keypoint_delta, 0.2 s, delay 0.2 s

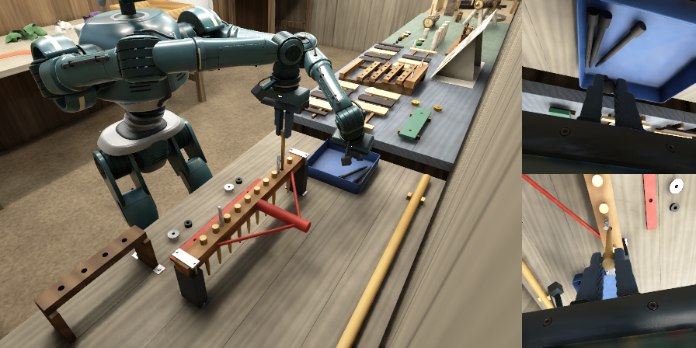R 56 436 741, 1 100 0, -82 1 57, 14. L 294 596 864, 31 84 44, -82 0 57, 14. Base. Camera 702, 0 61 79, 100 1 0

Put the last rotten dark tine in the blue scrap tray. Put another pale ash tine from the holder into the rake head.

R500573499488500509511500493 L494543491511500491488500507 B500500500
